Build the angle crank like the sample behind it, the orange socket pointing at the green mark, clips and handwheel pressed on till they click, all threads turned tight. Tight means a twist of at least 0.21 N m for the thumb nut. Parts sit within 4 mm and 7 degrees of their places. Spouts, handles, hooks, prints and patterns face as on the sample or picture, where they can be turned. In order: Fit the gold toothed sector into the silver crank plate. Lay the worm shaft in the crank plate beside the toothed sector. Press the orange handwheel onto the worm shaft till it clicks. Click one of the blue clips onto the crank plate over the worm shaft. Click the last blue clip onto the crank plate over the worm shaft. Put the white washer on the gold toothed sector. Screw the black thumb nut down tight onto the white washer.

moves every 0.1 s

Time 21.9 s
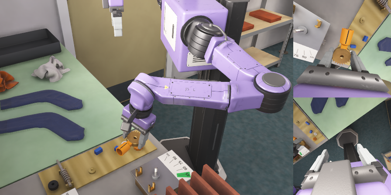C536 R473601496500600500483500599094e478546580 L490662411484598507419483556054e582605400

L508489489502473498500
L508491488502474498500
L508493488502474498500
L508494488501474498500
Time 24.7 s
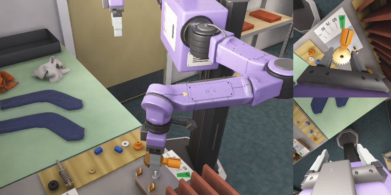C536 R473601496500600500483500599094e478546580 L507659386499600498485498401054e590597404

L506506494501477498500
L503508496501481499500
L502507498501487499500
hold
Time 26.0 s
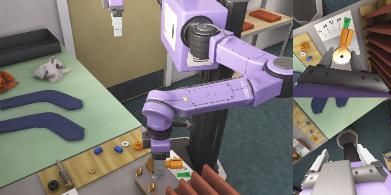C536 R473601496500600500483500599094e478546580 L508662385500600500506500400054e589596403

L500505501
L500508501
L500511501500499500500
L500515501
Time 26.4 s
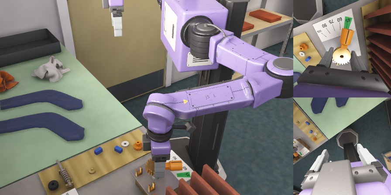C536 R473601496500600500483500599094e478546580 L508664385500600500507500400054e590596403

L501518501
L501519500
L500517500
hold
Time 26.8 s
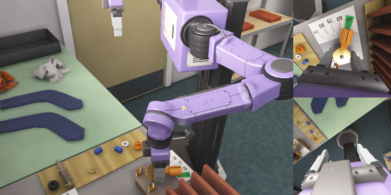C536 R473601496500600500483500599094e478546580 L508671385500600500507500400054e589597403

L501506501
hold
hold
hold
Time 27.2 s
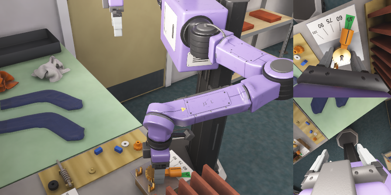C536 R473601496500600500483500599094e478546580 L508671385499600499508499400054e588597403

L501500500500500500510
L501500500500500500507
hold
hold
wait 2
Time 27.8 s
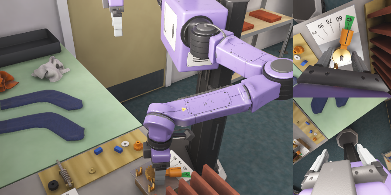C536 R473601496500600500483500599094e478546580 L508672385499600499508499400061e589597403

L500494501
L499486501
L497473501500501500500
L492463501500503500469
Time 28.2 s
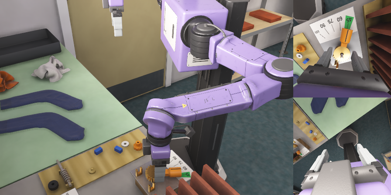C536 R473601496500600500483500599094e478546580 L508667385499600499507499400061e589597403

L474466504500508500500
L455477507500515500500
L440489510500520499500
L433497511500522499500
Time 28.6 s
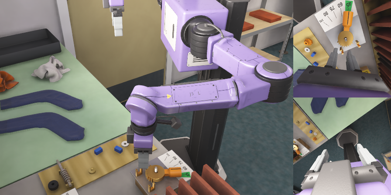C536 R473601496500600500483500599094e478546580 L495659387500600500492500400030e581597398

L430500511500523500500
L430500512500523500500
L430500512500524501500
L430500512500524501500
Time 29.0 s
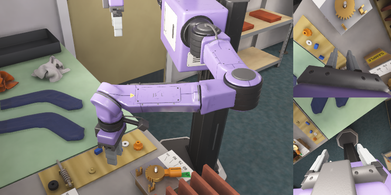C536 R473601496500600500483500599094e478546580 L473659391500600500467500406030e560598392

L430501512500524501500
L430501512500524501500
L430501512500524500500
L431502511499523501500
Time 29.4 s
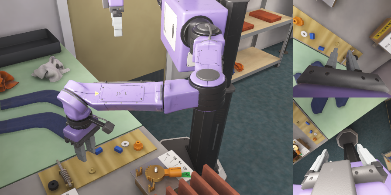C536 R473601496500600500483500599094e478546580 L451660394500600501444501417030e538599393

L434506511499524501500
L440512510499524501500e440509522
L455524507500523501500
L470534504500521501500
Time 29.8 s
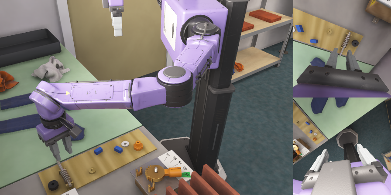C536 R473601496500600500483500599094e478546580 L434664398501600501425501434030e518600399

L485535501500516501500
L494529500499512501500
L499518499
hold
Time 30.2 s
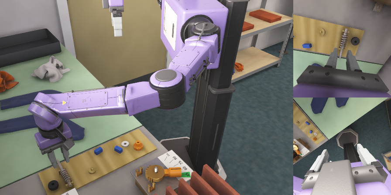C536 R473601496500600500483500599094e478546580 L431673398500600500417500444030e514604401

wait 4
L500500500
hold
hold
L498503504
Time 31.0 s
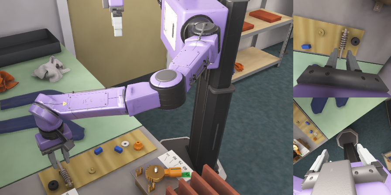C536 R473601496500600500483500599094e478546580 L431673398500600500417500444030e514604401

L495507508
L491514514
L488519518500501500500
L489522516
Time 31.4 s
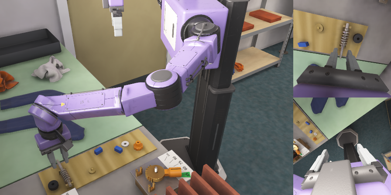C536 R473601496500600500483500599094e478546580 L428677402500600500417500445030e512605403

L492522512
L497520506
L499517502
L500511500500500500500
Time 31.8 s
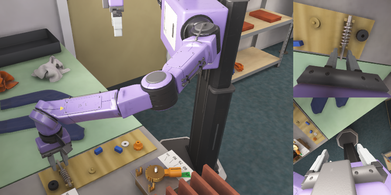C536 R473601496500600500483500599094e478546580 L427684404500600500416500445030e509608405

L500506500
hold
L500501501500500500470
hold
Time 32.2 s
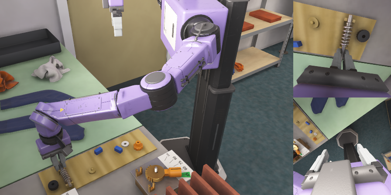C536 R473601496500600500483500599094e478546580 L427685404500600500416500445009e508608406

hold
hold
L500500500
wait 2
L500494500e503501498
L500486500e503498497
L500470500e504492495
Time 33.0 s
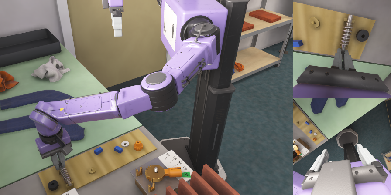C536 R473601496500600500483500599094e478546580 L427683404500600500416500445009e509609405

L501455500e505486494
L506443499
L515439498
L531447495
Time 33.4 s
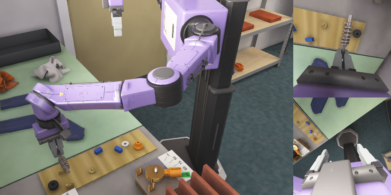C536 R473601496500600500483500599094e478546580 L429666403499600500417499445009e512603402

L548460491
L561477488
L568489487
L571496487
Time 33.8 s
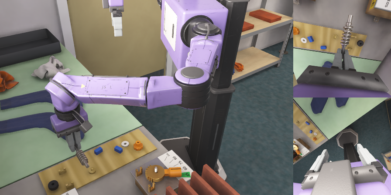C536 R473601496500600500483500599094e478546580 L447658400499600500416499445009e529598395

L573499487
L573500487
L573500487
L573501487
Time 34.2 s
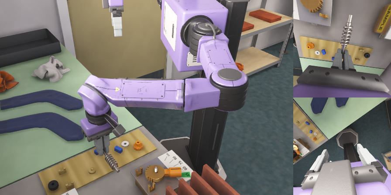C536 R473601496500600500483500599094e478546580 L469658395499600500416499445009e551598392

L571502487
L562510489
Re500501500 L551519491e547498512
L534524495
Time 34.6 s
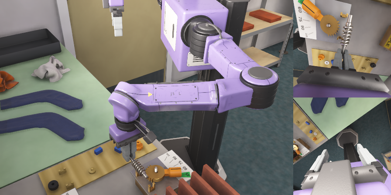C536 R473601496500600500483500599094e478546580 L488661392499600500416500445009e570598395

L518522497
L507515499
hold
hold
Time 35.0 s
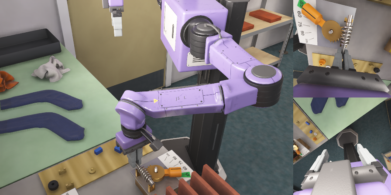C536 R473601496500600500483500599094e478546580 L491666391500600500416500445009e574598396

hold
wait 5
L500502500
L500506500
L500510500
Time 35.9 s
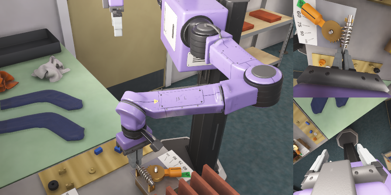C536 R473601496500600500483500599094e478546580 L491667391500600500416500445009e574598396

L500512501
L500513501
L500513501
L500509500
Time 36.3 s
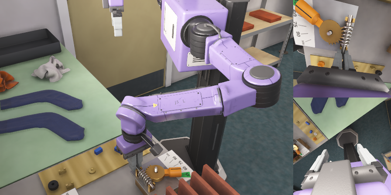C536 R473601496500600500483500599094e478546580 L491671391500600500417500445009e573598395

hold
hold
hold
L501500501500500500512
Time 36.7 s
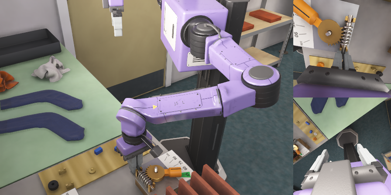C536 R473601496500600500483500599094e478546580 L491672391500600500416500445009e573598395

hold
hold
L500500500
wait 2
L500494500
L500487500
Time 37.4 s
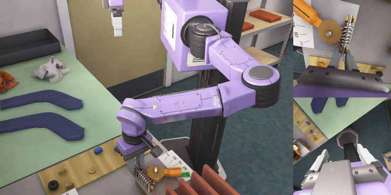C536 R473601496500600500483500599094e478546580 L491672391500600500416500445021e573598395

L500473502
L500462505498500499530
L499464518493500495500
L499474532487500491500
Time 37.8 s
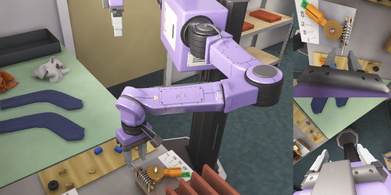C536 R473601496500600500483500599094e478546580 L491663392501600498417500445052e574598396

L498487544483500488500
L498494549481500487500
L498498551480500487500
L498499551480500486500
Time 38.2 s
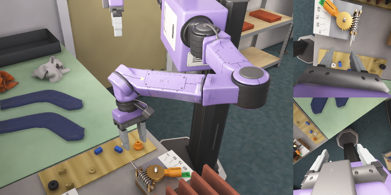C536 R473601496500600500483500599094e478546580 L491659407514597479416500445051e563598393

L498500551480500486500
L498501550480500487500
L497504547480500487500
L497509541480500488500e417494516
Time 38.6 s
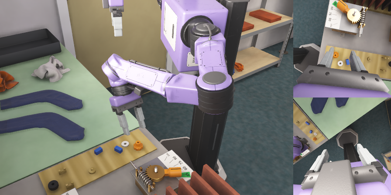C536 R473601496500600500483500599094e478546580 L490660423528587459417501445051e540600392

L498516532479500487500e419487522
Re499499500 L500524522479500487500e424483529
L501533512480500487500e431490534
L502538505481500488500e439496536
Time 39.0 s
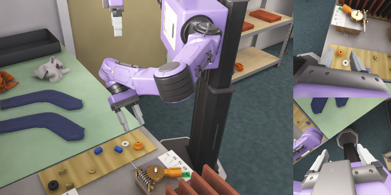C536 R473601496500600500483500599094e478546580 L490666431539571442417501445051e515597400

L501535500485500491500e454502530
L501526498489500494500e469503524
L501516499494500497500
hold
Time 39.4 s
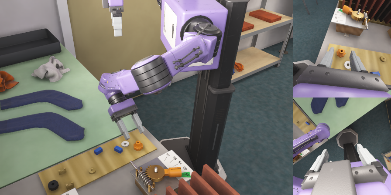C536 R473601496500600500483500599094e478546580 L490675431545559433417500445051e503597409

hold
hold
hold
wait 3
L501502498500496500500e499497501
